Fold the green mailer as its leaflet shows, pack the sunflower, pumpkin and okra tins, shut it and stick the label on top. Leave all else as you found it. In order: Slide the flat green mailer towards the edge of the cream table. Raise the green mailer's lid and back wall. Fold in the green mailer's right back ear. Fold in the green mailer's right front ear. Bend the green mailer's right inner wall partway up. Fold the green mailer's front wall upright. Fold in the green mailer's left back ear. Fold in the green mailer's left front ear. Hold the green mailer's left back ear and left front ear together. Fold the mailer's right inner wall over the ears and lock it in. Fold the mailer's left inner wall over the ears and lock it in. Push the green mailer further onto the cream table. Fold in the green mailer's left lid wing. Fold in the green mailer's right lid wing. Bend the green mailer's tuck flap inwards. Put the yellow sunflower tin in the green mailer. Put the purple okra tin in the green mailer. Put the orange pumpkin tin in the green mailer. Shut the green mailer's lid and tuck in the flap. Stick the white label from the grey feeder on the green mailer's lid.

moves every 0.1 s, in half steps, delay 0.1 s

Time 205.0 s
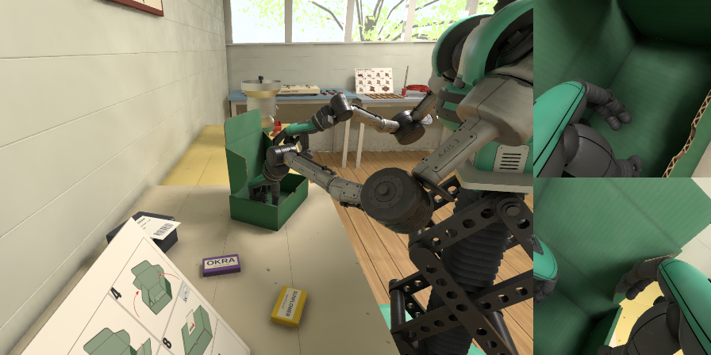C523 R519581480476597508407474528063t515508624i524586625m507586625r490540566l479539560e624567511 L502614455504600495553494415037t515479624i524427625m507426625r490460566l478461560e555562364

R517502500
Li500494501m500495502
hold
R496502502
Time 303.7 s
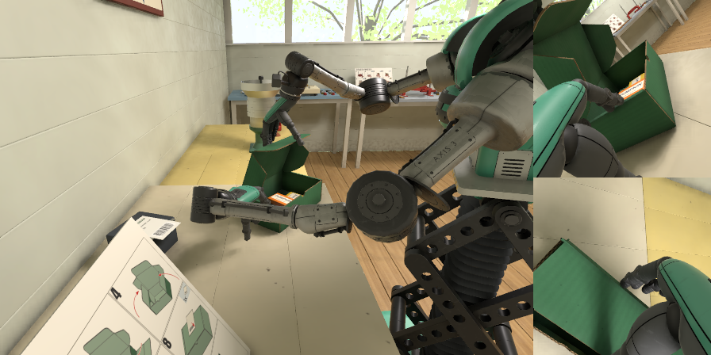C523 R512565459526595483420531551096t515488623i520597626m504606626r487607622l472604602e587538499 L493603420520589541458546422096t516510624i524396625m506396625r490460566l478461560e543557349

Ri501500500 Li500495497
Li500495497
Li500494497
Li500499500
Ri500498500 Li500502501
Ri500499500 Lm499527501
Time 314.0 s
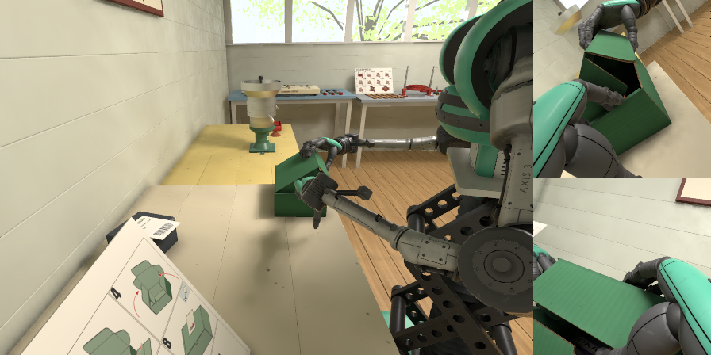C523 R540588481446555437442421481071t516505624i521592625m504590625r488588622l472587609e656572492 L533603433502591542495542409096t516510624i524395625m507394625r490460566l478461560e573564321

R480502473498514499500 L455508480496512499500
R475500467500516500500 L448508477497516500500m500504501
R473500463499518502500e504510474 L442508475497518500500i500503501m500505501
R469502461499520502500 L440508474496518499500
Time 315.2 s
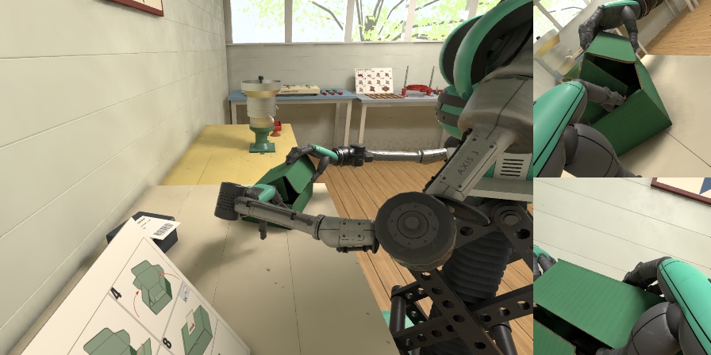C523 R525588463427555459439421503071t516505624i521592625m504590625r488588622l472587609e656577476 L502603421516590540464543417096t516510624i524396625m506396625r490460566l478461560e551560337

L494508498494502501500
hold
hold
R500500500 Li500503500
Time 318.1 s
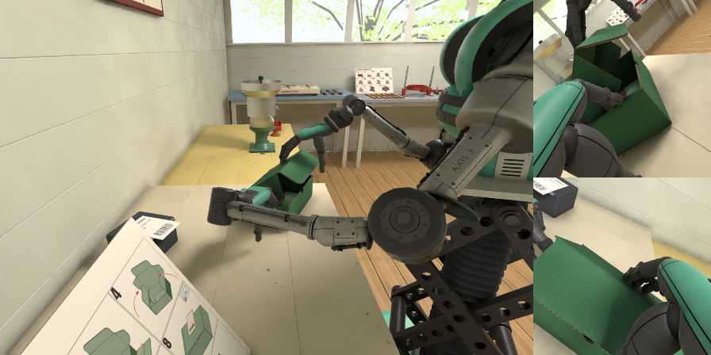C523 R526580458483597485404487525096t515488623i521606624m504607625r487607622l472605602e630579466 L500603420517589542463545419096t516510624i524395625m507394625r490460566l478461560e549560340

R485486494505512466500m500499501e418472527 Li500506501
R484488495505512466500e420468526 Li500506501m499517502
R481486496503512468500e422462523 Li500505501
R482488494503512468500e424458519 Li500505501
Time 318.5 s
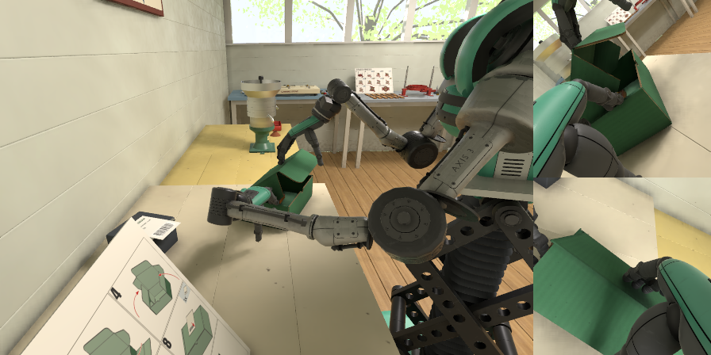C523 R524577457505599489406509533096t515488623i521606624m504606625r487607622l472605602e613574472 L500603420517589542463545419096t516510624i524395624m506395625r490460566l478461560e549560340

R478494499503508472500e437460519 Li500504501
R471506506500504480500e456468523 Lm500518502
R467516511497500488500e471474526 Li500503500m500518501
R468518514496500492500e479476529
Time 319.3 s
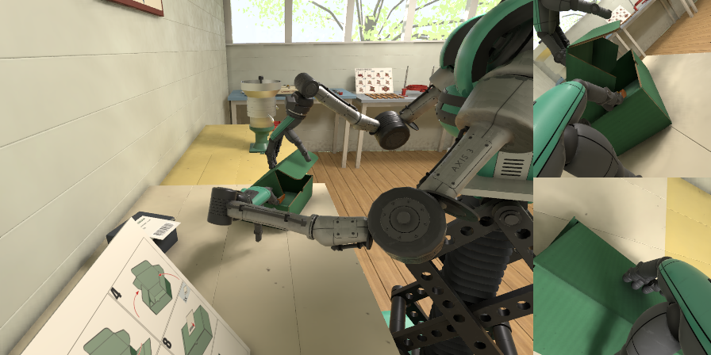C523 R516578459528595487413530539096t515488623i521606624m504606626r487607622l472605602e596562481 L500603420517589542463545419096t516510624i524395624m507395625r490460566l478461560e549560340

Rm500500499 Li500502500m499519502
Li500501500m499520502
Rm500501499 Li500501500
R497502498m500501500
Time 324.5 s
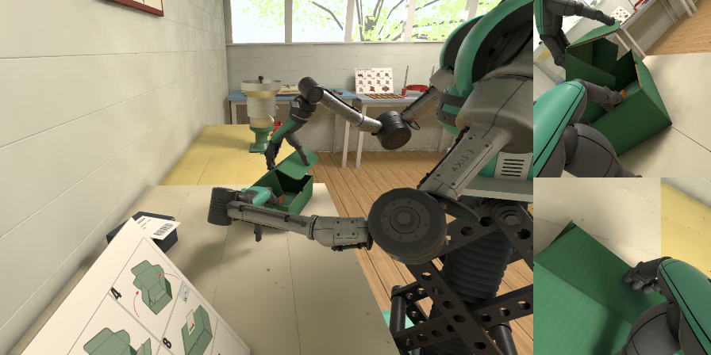C523 R515581459519598492411521540096t515487622i521606624m504605625r487607622l472605602e600563485 L500603420517589542463545419096t516510624i524393624m506396625r490460566l478461560e549560340

R479526509504500508500t500502501m500501500e503488530 Lm500528501
R480522508501500506500e498486523
R486514505e499492514
Rt500505502
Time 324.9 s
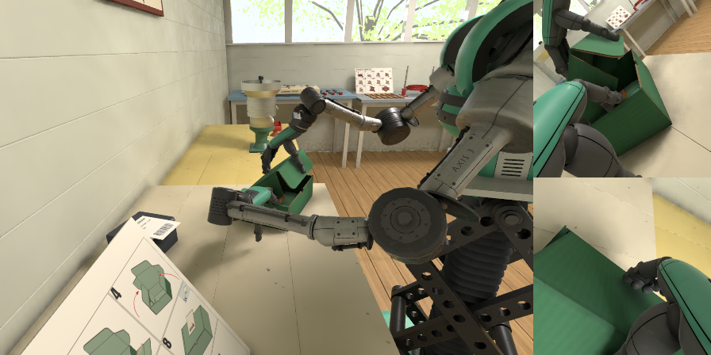C523 R512586461511599495409513540096t515485622i521606624m504606626r487607622l472605602e601561491 L500603420517589542463545419096t516510624i524393624m506396625r490460566l478461560e549560340

Rt500506502
Rt500506502
Rt500506502 Lm500529501
hold
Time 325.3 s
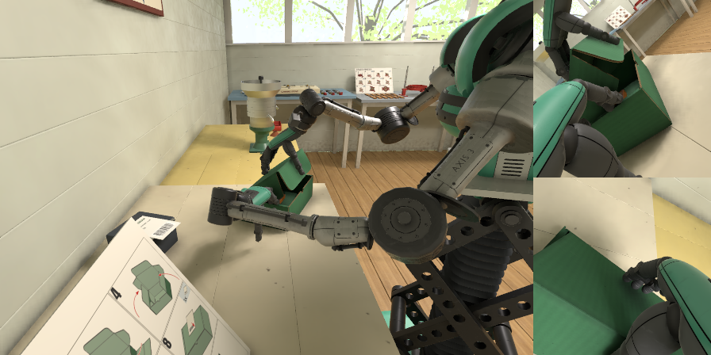C523 R512586461511599495409512540096t515486622i521606624m504606626r487607622l472605602e601560492 L500603420517589542463545419096t516510624i524393624m506396625r490460566l478461560e549560340

hold
Li501496498
R494502501502500501500t500502501i500490502m500495500r500494500l500496502
R493502500502500504500t500501501m500489500r500488500l501491505 Lm500528502
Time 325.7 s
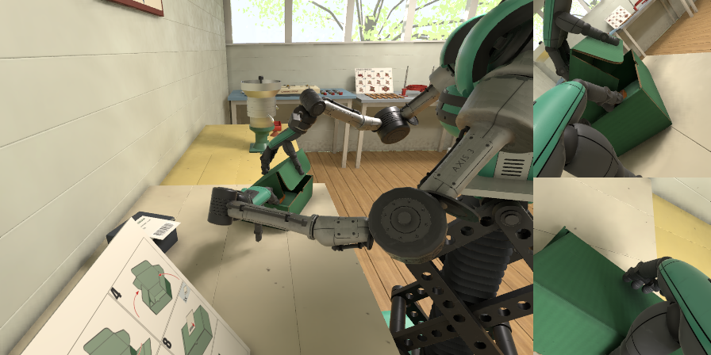C523 R512586461511599495409512540096t515487623i521606624m504606626r487607622l472605602e601560492 L500603420517589542463545419096t516510624i524393624m506396625r490460566l478461560e549560340

R493502500504502505500t500501500i500492501m500489500 Li500496498
R496502499504502505500t500504501i500499500m500501500
R496502499503500507500t501513504i500498501
R496502499501500506500t501511504i500498501m500503500
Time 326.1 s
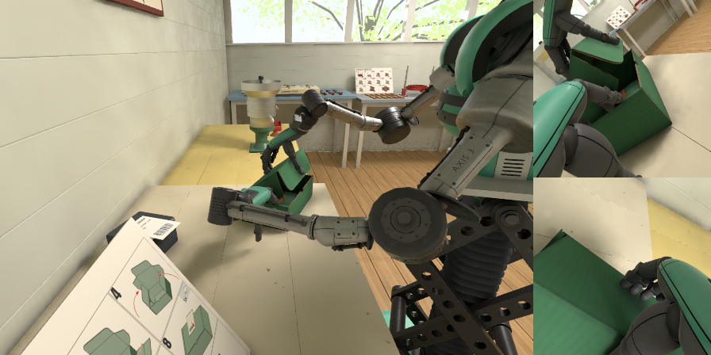C523 R511586461507600497409507541096t514485622i521597625m504599626r487596622l473596606e602561492 L500603420517589542463545419096t516510624i524393624m506396625r490460566l478461560e549560340

R496504499502500504500
R498504499504500505500 Lm500529501
hold
Rt501507502i500497500m500498500r500497500l500498501
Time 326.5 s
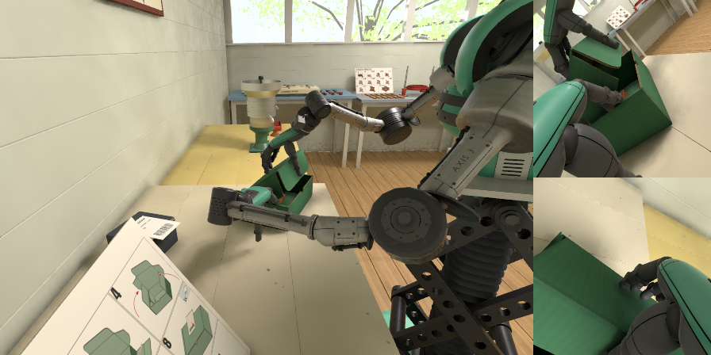C523 R511586461503600499409503541091t515491624i521595626m504600626r487595622l473596607e603561492 L500603420517589542463545419096t516510624i524393624m506396625r490460566l478461560e549560340

R496502499 L497502500500500500500
Rm500498500
Rt499506501i500497500 Li500497498
R499502502m500499500r500499500l500499500 Li500498498m500517499
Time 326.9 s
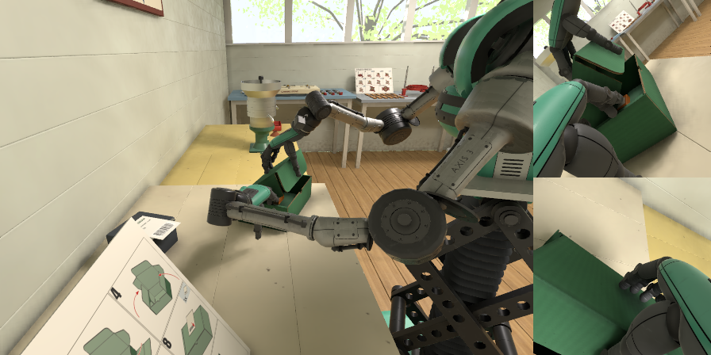C523 R511586461503600499409503541088t516493625i521594626m504598625r488593622l473594607e603562492 L500602421517588545463548420095t516510624i524394624m507406627r490460566l478461560e549560340

Rt498505501m500499500 Li500499499m499515499
Rt498505501i500496500m500498500r500498500l500499500 Li500501500m499513499
Li500501500m500511499
Lm500510499
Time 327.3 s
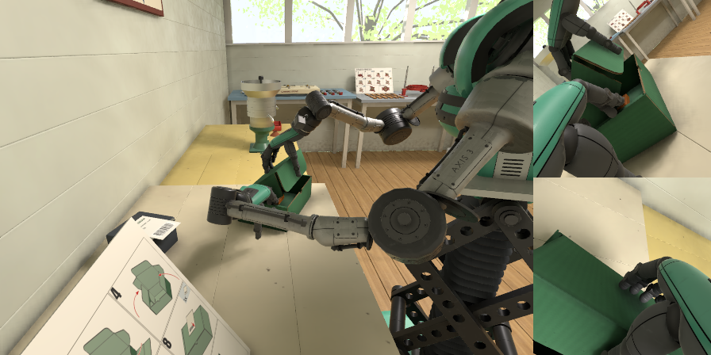C523 R511586461503600499409503541086t516494625i522593626m504597625r488591622l473593608e603562492 L500602421517588544463547420093t516510624i523398625m506405627r490460566l478461560e549560340

Rt497506501m500499500l500499501 Lm500508500
Rr500499500 L498512496m500507500
R499502502i500496500 L500526490487500501500i501496499m500506500
R500504503 L501542486480500500500i501495499m499505501
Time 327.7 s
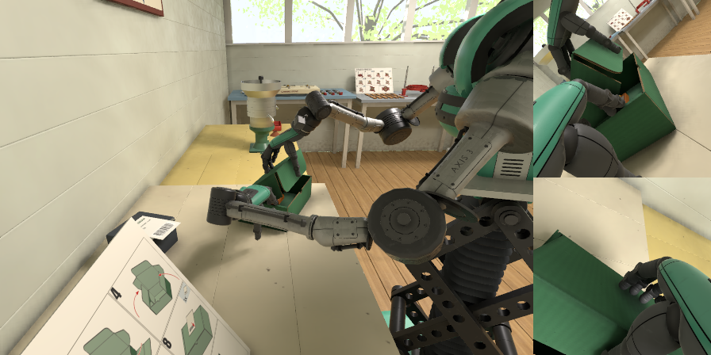C523 R511586461503600499409503541085t516495625i522593626m504596625r488590622l473592608e603562492 L499602421517589543463546420094t516510624i523399626m507402626r490460566l478461560e549560340

R500504503500500503500m500499500 L502544487480500500500m499507501
R499502502502500504500i499495501
R498502503504500505500r500499500 Li500505502m500515504
R496502502503500507500 Li501507503m500517505
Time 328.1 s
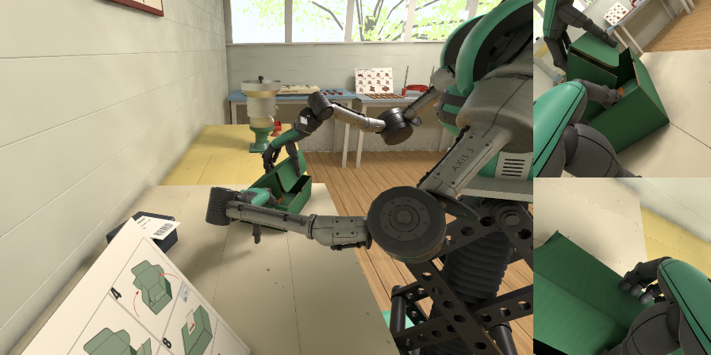C523 R512586461500600500409500542083t515496625i521592626m504595625r488590622l473591608e604562493 L499604419517590540463543418096t516510624i523390622m506391623r490460566l478461560e548559340

Ri500496500 Li501509503m500518505
Rt498505501 Li501511504m500520505
Ri500498500 Li500512504m500522505
Rl500499500 Li500513504m500522504
Li500514504m500523504
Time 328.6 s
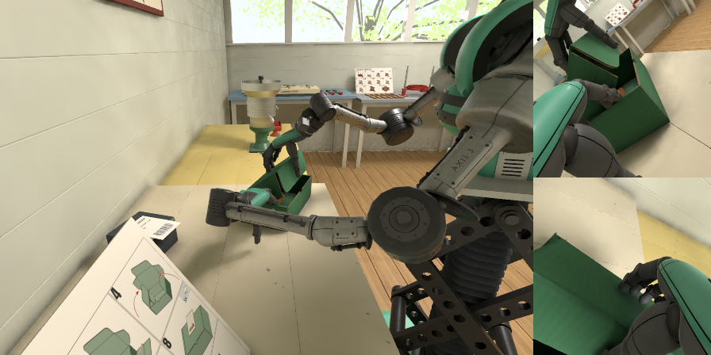C523 R511586461498600501409498542082t515496625i521590626m504595625r488589622l473591608e605562493 L499604419517590540463544418096t516510624i524390623m506391624r490460566l478461560e548559340

Li500515504m500524504
Li500515504m500524504
Li500516505m500524504
L504536495m499524504
R496504499502498501500t499504500 L504530495i500517505m499524504
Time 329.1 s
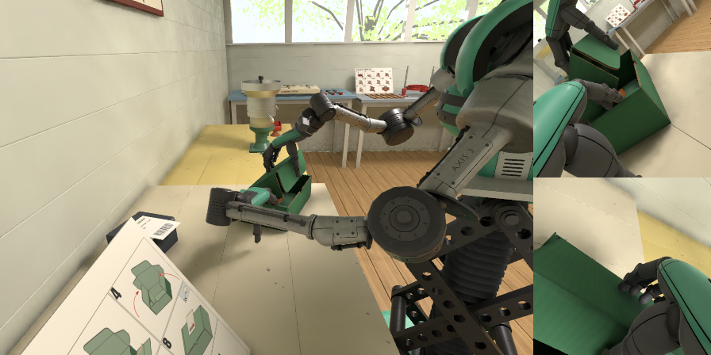C523 R512586461498600501409498542081t515496625i521590626m504595625r488589622l473590608e605562493 L499604419517590541463544418096t516510624i524393624m506393624r490460566l478461560e548559341

R495506496504498505500 L504526495m499524503
R494508498504498505500 L502528494i500515504m500523502
R494506498502498504500t499505501i500497500m500499500r500499500 Li500514503
L501530491
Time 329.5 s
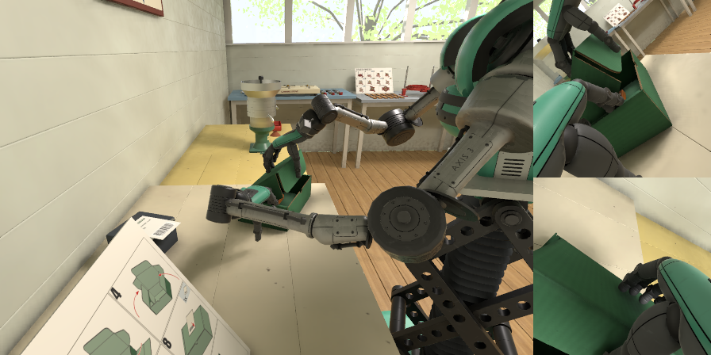C523 R511586461495600503409495541081t514496625i521590626m504595625r488589622l473590608e606563493 L500603420517590540463544418096t516510624i524397625m506397626r490460566l478461560e548559340

R496504499500500503500t500506501
R496504499m500499500 Lm500520502
Lm500519502
Rr500499500l500499501
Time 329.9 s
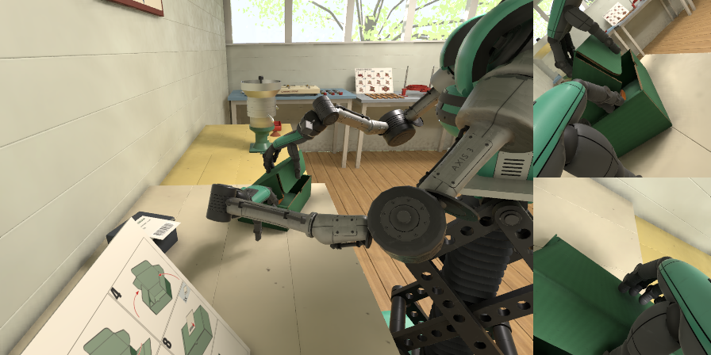C523 R511586461493600503409493541079t514497625i521589626m504594625r488589622l473590608e606563493 L500603420517590540463543418096t516510624i524397625m506398626r490460566l478461560e548559340

Rm500499500 Li500512503
R496504499502500501500 Lm500518501
R500510497504500508500i500498500
R505518494505498514500 Lm501518501
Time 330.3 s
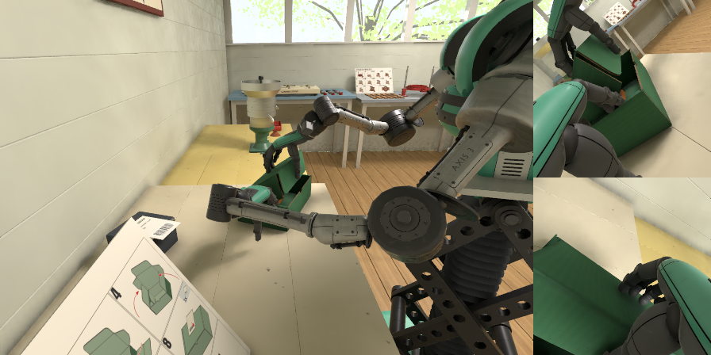C523 R511586461492600504409491541078t514497625i521588626m504593625r488588622l473590609e607563493 L500603420517590539463543418096t516510624i524397625m506398626r490460566l478461560e548559340

R507522493507498517500t501505501 Li501513503
R507524493509500519500i500497500r500499500 Lm501518502
R506522495506500512500 Lm500517502
R505518494
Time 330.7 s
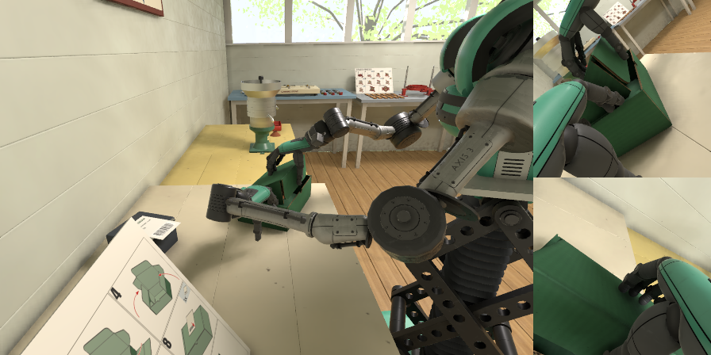C523 R513590460480598509411478539078t514498625i521589626m504593625r488587622l473589609e612566495 L499603420517590539463543417096t516510624i524397625m507397625r490460566l478461560e548559340

R504516495497500493500t501504500 Li500512503
R502514497493500485500
R501514496492500480500i501494501 L501526491m500516502
R501516496491500479500 L501520491
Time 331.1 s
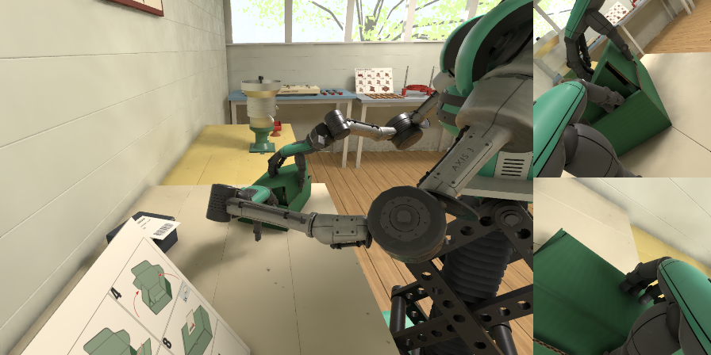C523 R514592459484599507410483540079t514498625i520590625m504594625r488588622l473589609e613566494 L499603420517590539463543417096t516510624i524396625m506397625r490460566l478461560e548559340

R501518496490498476500t501507501i500495500m500498500l500499500 L500516493
R500522497489498475500t501508501i500495500r500499500 L500512493
R500524497489500477500t501508501i500494500m500497500 L499506487m501514501
R500524497493500483500t500510501i500493500m500496500 L496498478
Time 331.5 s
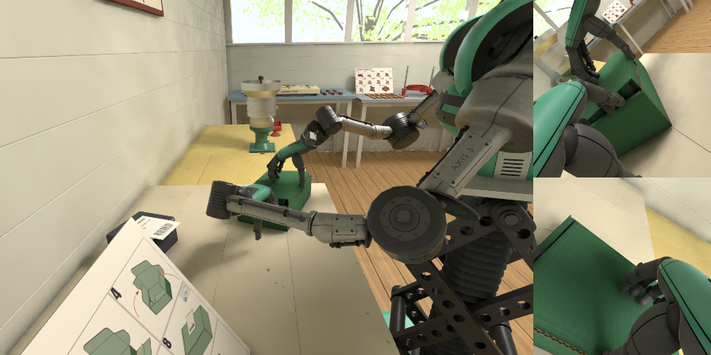C523 R515594459498600500409498540079t515499625i520590625m504594625r488587622l473588609e610566493 L500602420517591538463541417095t516510624i524399626m506399626r490460566l478461560e548559340

R498520499497500488500r500499500 L495490466i499507502m501512500
Rt500497499i500506500m500500501r500506500l500503499 L494482464i499504501m500508500
R503512502499500494500i500510500m500502501r500506500 L491474461497498500500i499501500m500506500
Ri500512500 L495480476i500492498m500491499
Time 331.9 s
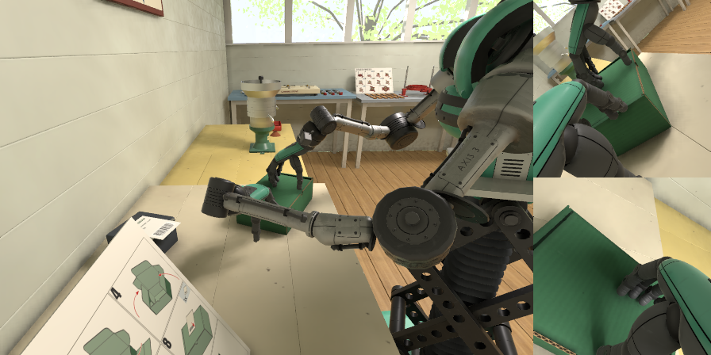C523 R515595458503600499408503540066t515506625i521584625m504590625r488589622l473590609e608565491 L499599413517592535463539416086t516510624i523407628m507410627r490460566l478461560e549557336

Ri500511499m500502501 Li500490498m500488499
Ri500509499 Lm500489499
R499502502500500500500 Li500495499
Ri500499500
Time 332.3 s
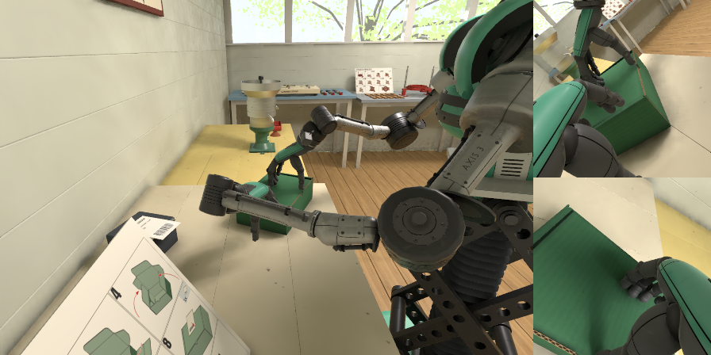C523 R515595458503600499408503540076t515502625i521596625m505590625r488592622l473591608e608565491 L498597411516592535464538415096t516510624i523398625m507398626r490460566l478461560e549556333

Ri500496501m499503501
R500502500i500495501
hold
hold
